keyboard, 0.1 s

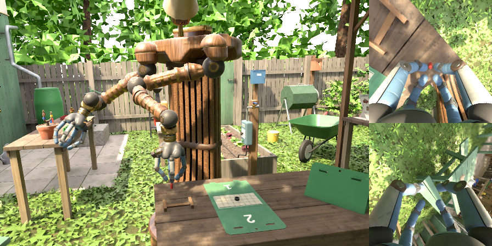R -648 363 1263, -44 77 -47, -87 -50 0, 50, tips 0 -35 179, 35 0 179, 0 35 179, -35 0 179. L -76 494 1102, 0 100 0, -99 0 -14, 29, tips 0 25 178, 24 0 178, 0 -23 178, -23 0 178. Base. Camera 552, -1 21 98, 100 3 0

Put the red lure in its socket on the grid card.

L> f8 w1 x5 thumb 0 2 -2 index 2 0 -2 middle 0 -1 -2 ring -1 0 -2
